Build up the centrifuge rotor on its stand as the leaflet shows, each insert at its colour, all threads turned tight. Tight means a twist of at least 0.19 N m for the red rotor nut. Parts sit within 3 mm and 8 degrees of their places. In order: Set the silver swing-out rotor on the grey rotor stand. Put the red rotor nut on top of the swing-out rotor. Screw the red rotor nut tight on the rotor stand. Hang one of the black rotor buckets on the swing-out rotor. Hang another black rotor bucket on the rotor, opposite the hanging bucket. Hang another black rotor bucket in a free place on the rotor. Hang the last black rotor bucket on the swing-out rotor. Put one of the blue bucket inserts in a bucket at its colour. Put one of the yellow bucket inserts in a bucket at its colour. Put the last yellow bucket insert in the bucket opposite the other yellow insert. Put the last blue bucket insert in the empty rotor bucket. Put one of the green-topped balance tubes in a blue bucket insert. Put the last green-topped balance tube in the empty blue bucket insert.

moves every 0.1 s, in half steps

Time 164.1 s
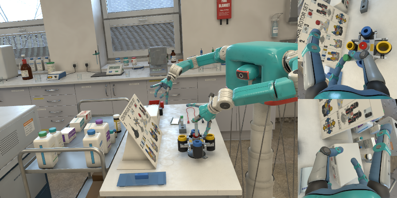C516 R507619668441564451436500577031t500478623i590500614m500522623r408500612e577583756 L548619552450561561577500563012t500512623i580500619m500487623r420500619e639568493

L503518479
L502510494
hold
hold
hold
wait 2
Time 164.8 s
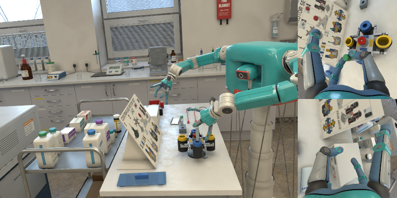C516 R507619669441564451436500577031t500478623i590500614m500522623r408500612e577583756 L548623550450562561577500564012t500512623i580500619m500487623r420500619e640570492

L500500503
L499502504
L499506504
L500508503
L501506501
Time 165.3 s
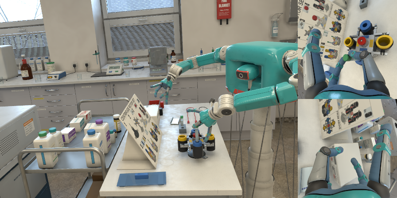C516 R507619669441564451436500577031t500478623i590500614m500522623r408500612e577583756 L548624550450562561577500564012t500512623i580500619m500487623r420500619e640571493

L503506500
L503508500
L501506501
L501504501
hold
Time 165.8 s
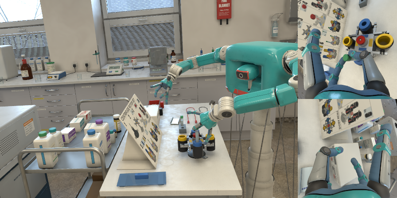C516 R507619669441564451436500577031t500478623i590500614m500522623r408500612e577583756 L548627550450562561577500564012t500512623i580500619m500487623r420500619e639572493

hold
hold
R511502499500496500500 L501500501
R525508496500490500500 L501506501
R544516493501482499500 L503516500
R560524489501476499500 L503524500
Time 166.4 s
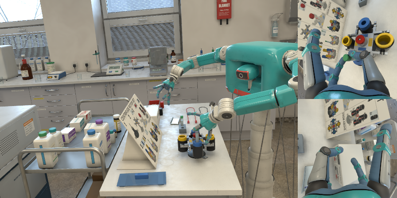C516 R510620668444564448432500573031t500478623i590500614m500522623r408500612e579582758 L548628551450562561577500564012t500512623i580500619m500487623r420500619e639574493

R574532486503470500500 L503530500
R584536484501464499500 L501530501
R587536484501464499500 L501528501
R585538482501466499500e509488508 L501526501t500496498m500506497r499500500
R570536482501470499500e503496503 L503518500t500499499m500502499r499500500
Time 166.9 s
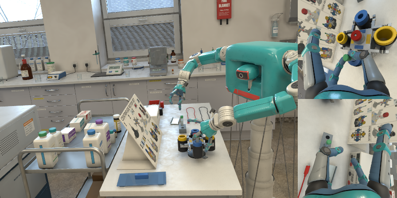C516 R535632662465566434411499546031t500478623i590500614m500522623r408500612e584580761 L548638551450562561577500564012t500512623i580500619m500487623r420500619e639580495

R553534483501476499500 L500510500t500501500m500499500r501500500
R534530482501484499500 L500504500t500502500m500498500r501500500
R516522485501492499500 Lt500503500m500497500
R504514490 L503494500t500504500m500495500
R501508493 L503488500t500505500i508500496r493500496
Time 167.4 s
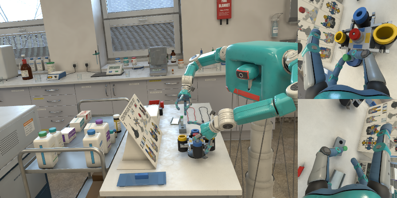C516 R543639658474567430406500534031t500478623i590500614m500522623r408500612e583584760 L548639551450562561577500564017t500515623i580500619m500484623r420500619e639581495

L503482500i510500494r488500493
R500500500 L506476500t500504500i511500492m500497500
L520470496t500511500m500489500r492500494
L536466492t500517500i506500495m500483500r494500495
L559464488i504500497m500485500
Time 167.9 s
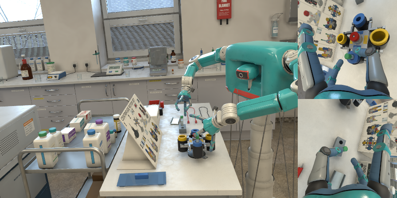C516 R542640658474567430406500535031t500478623i590500614m500522623r408500612e583585759 L552633549450562561577500564042t500529623i593500611m500473623r407500611e643576492

L574462486i503500498
L585464482499498499500e572450476
L591464482r499500499e580444480
L591464482
L590466481499500499500
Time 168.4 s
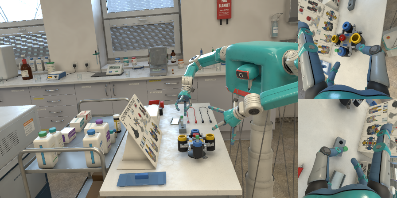C516 R542640658474567430406500535031t500478623i590500614m500522623r408500612e583585759 L573625545449563559576500565059t500537623i596500609m500464623r404500609e664562486

L580470483
L567474488
L548482492
L528488496
L513494498
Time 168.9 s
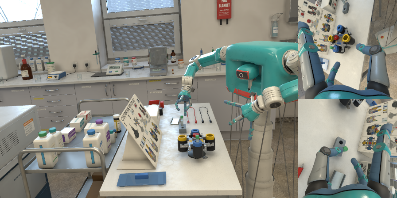C516 R542640658474567430406500535031t500478623i590500614m500522623r408500612e583585759 L590618541450564559576501565060t500537623i596500609m500463623r404500608e680554487

hold
hold
hold
hold
R500504497
R498512490
